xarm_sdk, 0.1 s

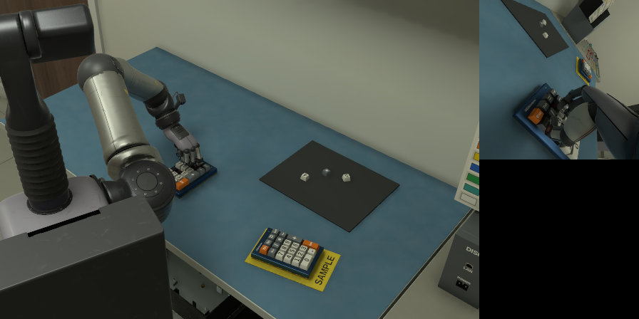R 410 -388 835, -1 0 -100, -95 -33 1, 8, tips 14 24 91, 15 54 92, 6 37 61, -8 34 55. Base. Camera -682 65 1787, 68 -38 -62, -48 -88 1
arm.set_servo_cartesian([410.4, -387.9, 835.1, 179.6, 0.0, -70.9])
arm.set_gripper_position(88)
arm.move_thumb(14.4, 24.4, 90.8)
arm.move_index(15.0, 53.9, 91.8)
arm.move_middle(5.5, 36.7, 61.4)
arm.move_ring(-8.4, 33.5, 54.9)
base.move(0.0, 0.0, 0.0)

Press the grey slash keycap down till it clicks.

arm.set_servo_cartesian([406.8, -389.8, 835.6, 177.6, 0.0, -70.9])
arm.set_gripper_position(89)
arm.move_thumb(14.3, 24.7, 90.8)
arm.move_index(15.0, 53.4, 91.9)
arm.move_middle(5.5, 36.8, 61.4)
arm.move_ring(-8.4, 33.6, 55.1)
